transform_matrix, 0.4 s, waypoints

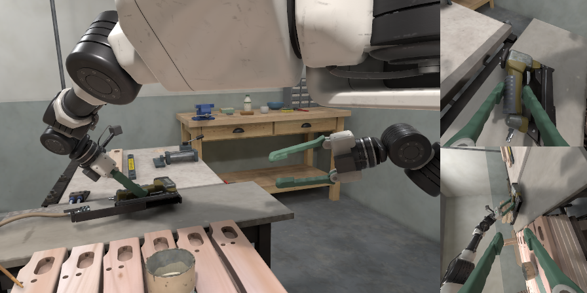R 448 171 149, 64 72 -26, -9 -26 -96, 46. L 755 429 48, 16 -66 -74, -98 -21 -3, 39. Camera -82 570 350, 88 -42 -22, -44 -90 -3
right matrix: 0.763 -0.090 0.640 0.448 -0.639 -0.260 0.724 0.171 0.101 -0.961 -0.256 0.149; gripper: 0.046
left matrix: 0.136 -0.977 0.162 0.755 -0.725 -0.210 -0.656 0.429 0.675 -0.028 -0.737 0.048; gripper: 0.039

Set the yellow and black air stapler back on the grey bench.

right matrix: 0.763 -0.089 0.641 0.446 -0.639 -0.259 0.725 0.170 0.101 -0.962 -0.254 0.150
left matrix: 0.140 -0.978 0.158 0.754 -0.723 -0.210 -0.658 0.432 0.677 -0.022 -0.736 0.031; gripper: 0.050
